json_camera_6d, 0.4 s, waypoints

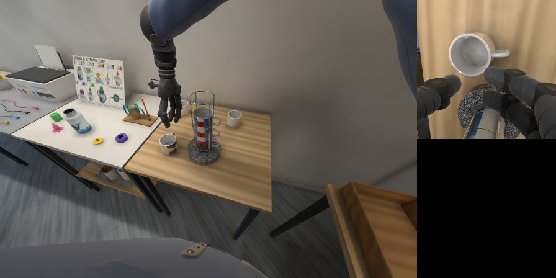R -164 -90 629, -5 82 57, 30 -53 79, 26, tips 0 -42 177, 15 6 175, -15 6 175. Camera 1330, 0 -70 -72
{"arm": {"position": [-0.164, -0.090, 0.629], "rotation": [-0.954, -0.207, 0.217, 0.295, -0.534, 0.792], "gripper": 0.026, "thumb": [0.000, -0.042, 0.177], "index": [0.015, 0.006, 0.175], "middle": [-0.015, 0.006, 0.175]}}

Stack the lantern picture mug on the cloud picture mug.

{"arm": {"position": [-0.185, -0.044, 0.687], "rotation": [-0.980, -0.138, 0.141, 0.195, -0.560, 0.805], "gripper": 0.026, "thumb": [0.000, -0.042, 0.177], "index": [0.015, 0.006, 0.176], "middle": [-0.015, 0.006, 0.175]}}
